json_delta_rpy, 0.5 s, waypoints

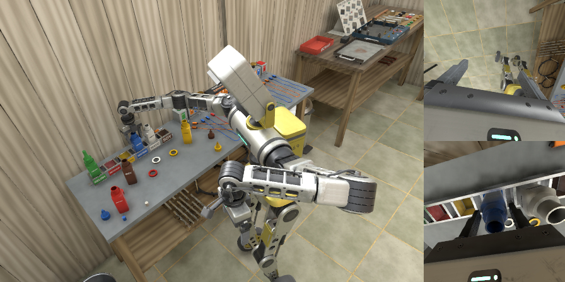R 499 -553 114, 0 0 -100, -94 -35 0, 62. L 303 316 360, 0 0 -100, 0 -100 0, 110. Base. Camera 487 751 1095, -24 -72 -65, -92 39 -9

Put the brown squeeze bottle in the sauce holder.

{"right": {"position": {"x": 7.4, "y": 18.4, "z": 92.8}, "rotation": {"roll": 0.2, "pitch": 0.1, "yaw": 10.0}, "grip": 0.65}, "left": {"position": {"x": -0.2, "y": 0.2, "z": 0.0}}}
